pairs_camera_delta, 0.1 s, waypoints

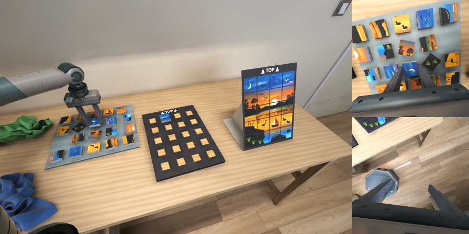R 539 172 306, 0 72 69, 96 20 -21, 128. L -398 21 796, 0 72 70, -97 17 -17, 49. Base. Head 17 44. Camera 611, 0 -72 -70

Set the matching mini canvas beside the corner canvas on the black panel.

R: position x=+1 y=+1 z=+0 rotation rx=+0.1 ry=+0.0 rz=+0.0 | L: position x=+30 y=-14 z=-14 rotation rx=-0.1 ry=-6.2 rz=-6.0 grip=-6 | base forward=+0 left=+0 turn_left=+0.0 | head pan=-0.2 tilt=+0.0
